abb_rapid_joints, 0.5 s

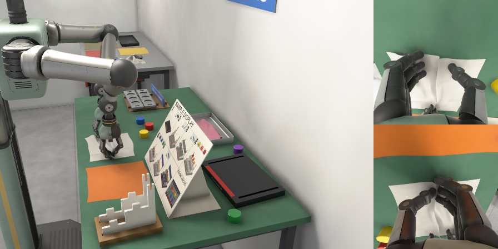R joints 88 28 -121 123 -64 -17 1, 344 -124 837, -3 0 -100, -100 -1 3, 0, tips 0 -7 142, 23 6 146, 0 10 146, -23 5 145. L joints 87 19 -119 121 -64 -17 9, 338 76 838, -2 -1 -100, 100 1 -2, 48, tips 0 35 145, 23 -32 147, 0 -30 147, -23 -27 147. Torso joints 787. Base. Camera 274 -1506 1617, 26 87 -43, 96 -28 1
T_ROB_R: MoveAbsJ [87.5,28.0,-120.7,123.2,-63.5,-17.3,1.0], vmax, fine, tool0;
T_ROB_R: g_MoveTo 0.0;
T_ROB_R: Set_thumb [0.0,-7.0,142.2];
T_ROB_R: Set_index [23.0,6.4,145.6];
T_ROB_R: Set_middle [0.0,10.4,145.6];
T_ROB_R: Set_ring [-23.0,4.8,145.4];
T_ROB_L: MoveAbsJ [87.2,19.2,-119.2,120.9,-64.3,-16.6,8.9], vmax, fine, tool0;
T_ROB_L: g_MoveTo 48.0;
T_ROB_L: Set_thumb [0.0,35.4,145.1];
T_ROB_L: Set_index [23.0,-32.5,147.2];
T_ROB_L: Set_middle [0.0,-30.3,147.1];
T_ROB_L: Set_ring [-23.0,-27.0,146.8];
Set_torso [786.7];
Set_base [0.0,0.0,0.0];

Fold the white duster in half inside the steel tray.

T_ROB_R: MoveAbsJ [87.4,27.9,-120.8,122.8,-63.5,-17.5,0.8], vmax, fine, tool0;
T_ROB_R: Set_thumb [0.0,-5.8,141.8];
T_ROB_R: Set_index [23.0,6.3,144.7];
T_ROB_R: Set_middle [0.0,8.8,145.4];
T_ROB_R: Set_ring [-23.0,4.3,145.4];
T_ROB_L: MoveAbsJ [87.0,19.5,-119.2,119.4,-63.9,-15.4,7.2], vmax, fine, tool0;
T_ROB_L: g_MoveTo 35.6;
T_ROB_L: Set_thumb [0.0,38.6,145.1];
T_ROB_L: Set_index [23.0,-27.6,146.5];
T_ROB_L: Set_middle [0.0,-15.1,146.1];
T_ROB_L: Set_ring [-23.0,-13.4,147.0];
Set_base [0.1,0.0,0.0];
